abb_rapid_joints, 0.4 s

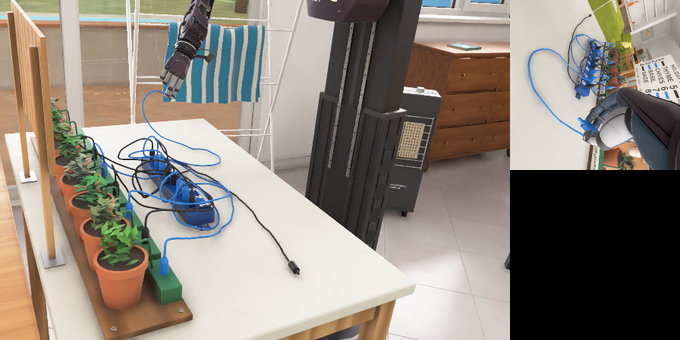R joints 39 77 -83 113 17 -18 16, 408 -288 150, 35 -23 -91, 56 83 0, 11, tips 12 27 105, 20 50 105, 5 50 106, -8 34 52, -18 34 47. Torso joints 818. Base. Camera 1133 896 536, -62 -68 -40, -76 64 9
MoveAbsJ [38.8,77.3,-82.9,112.6,17.4,-18.1,16.0], vmax, fine, tool0;
g_MoveTo 10.6;
Set_thumb [11.9,27.1,104.7];
Set_index [20.0,50.3,105.0];
Set_middle [5.0,50.2,105.5];
Set_ring [-8.1,34.1,52.4];
Set_little [-18.2,33.6,47.5];
Set_torso [817.6];
Set_base [0.0,0.0,0.0];

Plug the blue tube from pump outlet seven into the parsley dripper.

MoveAbsJ [38.7,77.3,-82.7,113.0,17.1,-18.5,16.2], vmax, fine, tool0;
g_MoveTo 0.0;
Set_thumb [12.0,32.3,103.6];
Set_index [19.2,48.2,105.0];
Set_middle [5.0,47.2,104.5];
Set_ring [-8.1,35.1,50.3];
Set_little [-18.1,33.6,45.5];
Set_base [16.5,-5.2,-2.6];
